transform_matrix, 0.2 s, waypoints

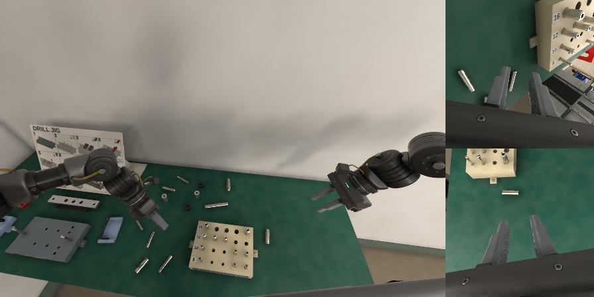R 350 -330 210, 0 57 -82, 100 0 0, 30. L 365 192 99, -38 -46 -80, -50 -62 60, 28. Base. Camera 130 -7 727, 68 -5 -73, -8 -100 0
right matrix: -0.001 1.000 -0.001 0.350 0.818 0.001 0.575 -0.330 0.575 -0.001 -0.818 0.210; gripper: 0.030
left matrix: 0.776 -0.501 -0.383 0.365 -0.631 -0.623 -0.462 0.192 -0.007 0.600 -0.800 0.099; gripper: 0.028
base: 0.000 0.000 0.000

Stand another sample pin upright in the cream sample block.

right matrix: 0.000 1.000 -0.002 0.350 0.818 0.001 0.575 -0.330 0.575 -0.001 -0.818 0.210
left matrix: 0.916 -0.149 -0.373 0.385 -0.303 -0.866 -0.398 0.228 -0.263 0.477 -0.838 0.093
